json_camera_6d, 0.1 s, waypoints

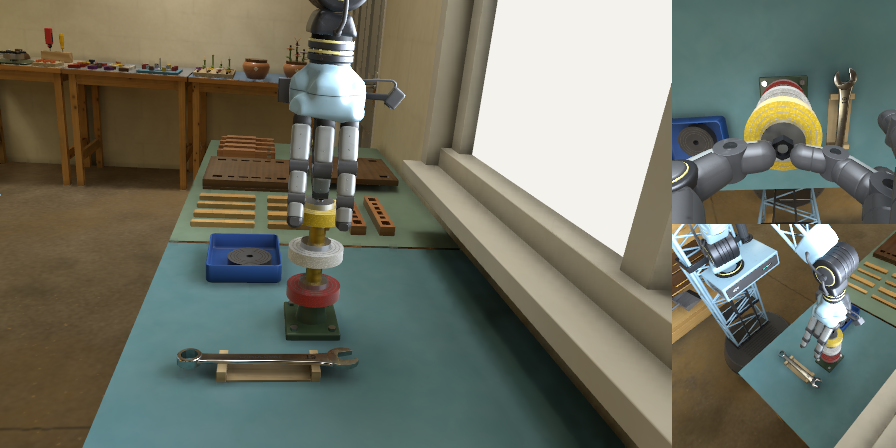R -23 -45 784, -9 93 35, 3 35 -94, 12, tips 0 -19 158, 30 95 176, 0 16 160, -30 101 174. Camera 441, 8 -94 -34
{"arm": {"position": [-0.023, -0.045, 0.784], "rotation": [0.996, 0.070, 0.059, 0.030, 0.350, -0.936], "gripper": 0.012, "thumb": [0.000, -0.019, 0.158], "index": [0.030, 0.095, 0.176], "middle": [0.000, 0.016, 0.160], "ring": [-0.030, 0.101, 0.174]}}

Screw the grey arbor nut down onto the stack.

{"arm": {"position": [-0.022, -0.044, 0.785], "rotation": [0.744, 0.290, -0.602, -0.663, 0.204, -0.720], "gripper": 0.000, "thumb": [0.000, -0.014, 0.155], "index": [0.030, 0.095, 0.176], "middle": [0.000, 0.010, 0.157], "ring": [-0.030, 0.108, 0.170]}}
